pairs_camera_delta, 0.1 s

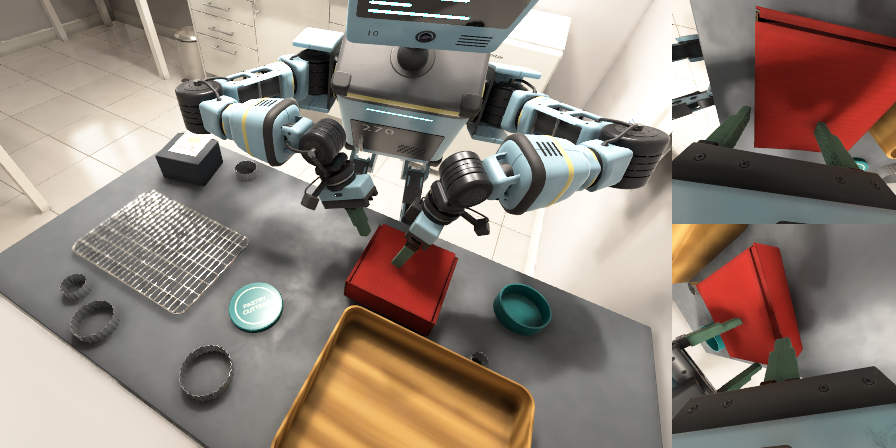R 60 12 729, 41 78 47, -76 1 65, 0. L 151 46 715, -29 57 77, -51 60 -62, 89. Base. Camera 628, 6 -66 -75

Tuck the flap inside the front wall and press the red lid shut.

R: position x=-9 y=-16 z=-9 | L: position x=+1 y=+2 z=+6 rotation rx=+1.3 ry=+0.7 rz=-0.5 grip=+4 | base forward=+0 left=+0 turn_left=+0.0
